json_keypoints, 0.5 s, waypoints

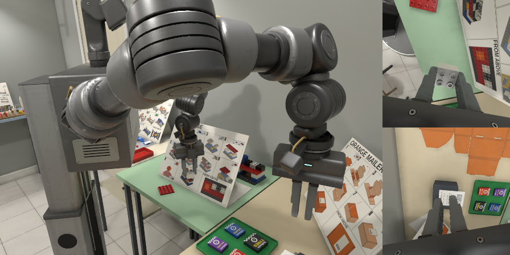R 479 -471 336, -1 0 -100, -83 56 0, 12. L 318 68 143, 0 0 -100, 98 18 0, 31. Base. Camera 237 -863 652, 10 94 -33, 99 -11 -4
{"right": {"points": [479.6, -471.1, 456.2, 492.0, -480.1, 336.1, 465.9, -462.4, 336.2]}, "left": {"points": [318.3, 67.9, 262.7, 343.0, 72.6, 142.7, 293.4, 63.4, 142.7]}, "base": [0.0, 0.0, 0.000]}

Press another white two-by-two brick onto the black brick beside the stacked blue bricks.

{"right": {"points": [479.6, -471.0, 456.2, 492.0, -480.0, 336.2, 465.9, -462.3, 336.3]}, "left": {"points": [482.8, 2.8, 297.5, 492.8, 5.7, 177.5, 473.0, -0.9, 177.6]}}
